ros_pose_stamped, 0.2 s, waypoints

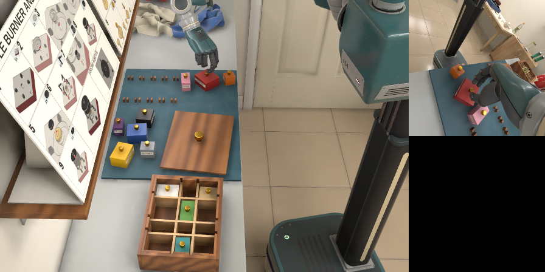R 394 -406 83, -2 3 -100, -49 87 3, 21, tips 15 29 124, 23 64 126, 6 65 125, -10 40 66, -21 39 60. Base. Camera 647 893 1043, -13 -70 -70, -98 19 0
pose: {position: {x: 0.3937, y: -0.4064, z: 0.0832}, orientation: {x: 0.256, y: -0.967, z: -0.017, w: 0.004}}
gripper: {position: 0.0205}
thumb: {thumb_x: 0.0154, thumb_y: 0.0288, thumb_z: 0.1244}
index: {index_x: 0.0234, index_y: 0.0642, index_z: 0.1257}
middle: {middle_x: 0.0060, middle_y: 0.0646, middle_z: 0.1254}
ring: {ring_x: -0.0100, ring_y: 0.0402, ring_z: 0.0659}
little: {little_x: -0.0215, little_y: 0.0390, little_z: 0.0598}
base: {forward: 0.0000, left: 0.0000, turn_left: 0.000}

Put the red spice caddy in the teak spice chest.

pose: {position: {x: 0.3948, y: -0.4066, z: 0.0724}, orientation: {x: 0.256, y: -0.967, z: -0.013, w: 0.006}}
gripper: {position: 0.0103}
thumb: {thumb_x: 0.0154, thumb_y: 0.0338, thumb_z: 0.1244}
index: {index_x: 0.0235, index_y: 0.0582, index_z: 0.1258}
middle: {middle_x: 0.0060, middle_y: 0.0596, middle_z: 0.1254}
ring: {ring_x: -0.0097, ring_y: 0.0401, ring_z: 0.0653}
little: {little_x: -0.0212, little_y: 0.0391, little_z: 0.0599}
